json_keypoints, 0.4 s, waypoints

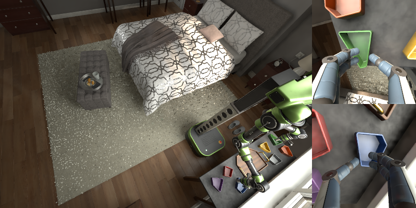R 516 -289 812, 24 17 -96, 78 56 29, 20, tips 0 -20 145, 12 18 146, -12 18 146. L 391 416 812, 7 26 -96, -24 -93 -26, 21, tips 0 20 145, 12 -18 146, -12 -18 146. Base. Camera 40 -1087 2152, -40 28 -87, 44 89 9
{"right": {"points": [487.8, -309.5, 926.8, 500.4, -300.7, 806.1, 531.8, -278.0, 817.8], "thumb": [0.0, -19.6, 145.3], "index": [11.5, 18.0, 146.4], "middle": [-11.5, 18.0, 146.4]}, "left": {"points": [383.1, 385.4, 927.3, 386.0, 396.8, 806.2, 396.0, 435.3, 817.0], "thumb": [0.0, 20.0, 145.0], "index": [11.5, -18.4, 146.4], "middle": [-11.5, -18.4, 146.4]}, "base": [0.0, 0.0, 0.000]}

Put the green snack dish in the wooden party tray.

{"right": {"points": [489.1, -309.6, 910.3, 501.5, -301.1, 789.5, 533.2, -278.2, 801.3], "thumb": [0.0, -19.8, 145.4], "index": [11.5, 18.7, 146.1], "middle": [-11.5, 18.7, 146.1]}, "left": {"points": [383.1, 385.4, 910.7, 385.9, 396.3, 789.4, 396.1, 434.8, 800.2], "index": [11.5, -18.0, 146.9], "middle": [-11.5, -18.0, 146.9]}, "base": [0.2, 0.0, 0.000]}
